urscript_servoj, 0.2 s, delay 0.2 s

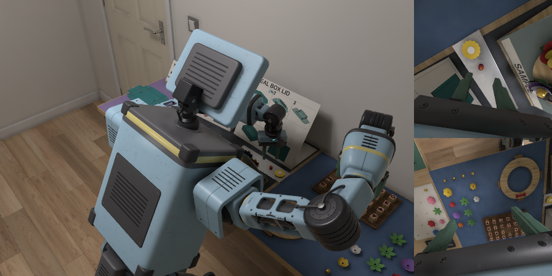R joints 33 117 16 105 122 -100 20, 378 -464 1127, 0 0 -100, 0 100 0, 110. L joints 114 5 -86 79 -96 93 -56, 517 -34 877, 0 1 -100, -76 65 0, 42. Torso joints 373. Base. Camera -448 -772 1917, 51 60 -62, 75 -66 -3
servoj([0.5801, 2.0482, 0.2747, 1.8254, 2.1268, -1.7483, 0.3576]) # right
rq_move(0) # right
servoj([1.9922, 0.0897, -1.4999, 1.3855, -1.6745, 1.6195, -0.9829]) # left
rq_move(157) # left
set_torso([0.373])
set_base([0.000, 0.000, 0.0000])

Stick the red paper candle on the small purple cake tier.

servoj([1.9767, 0.0599, -1.5116, 1.3533, -1.6912, 1.6014, -0.9662]) # left
